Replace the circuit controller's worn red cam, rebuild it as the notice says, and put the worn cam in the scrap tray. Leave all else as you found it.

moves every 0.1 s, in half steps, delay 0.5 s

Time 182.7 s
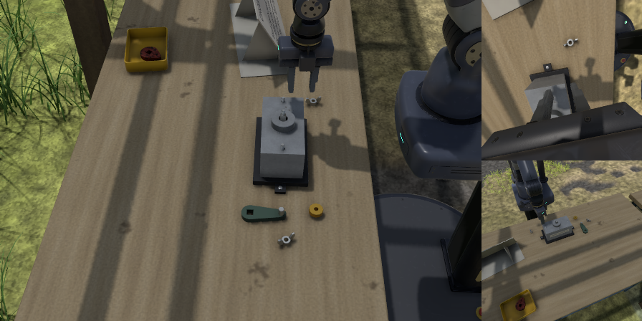C549 R534714489500600500597500474036e585588484

R523546542500586500500
R515544529500558500500
R507536513500528500500
R504520504500510500500
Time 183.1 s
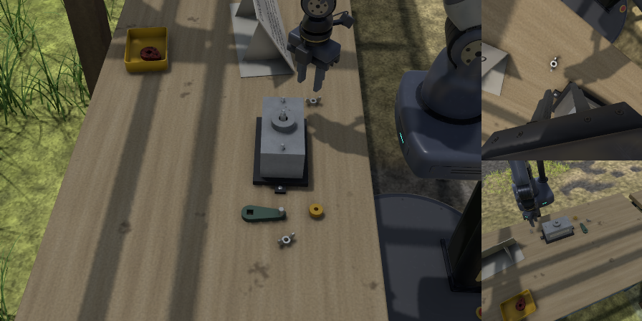C549 R539720499500600500557500418036e582589489

R502506502
hold
hold
hold
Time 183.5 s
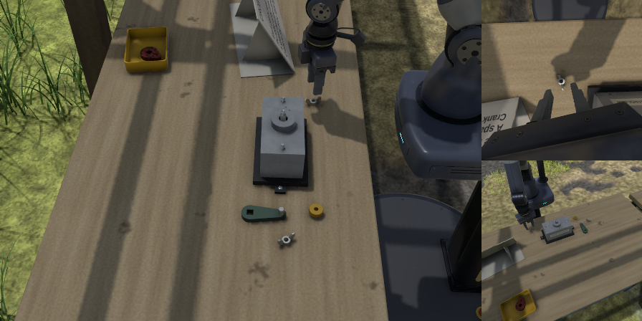C549 R542729505500600500516500401036e575593495

hold
R500500498
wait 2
R500500500
R500512500
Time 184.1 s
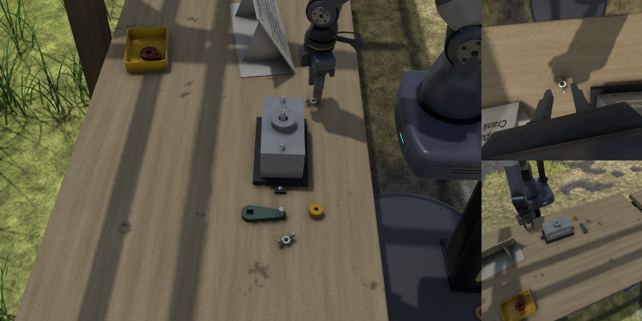C549 R542730505500600500515500401036e574593495

R500528500
R500538500
R502540500
R502530500
R502520500
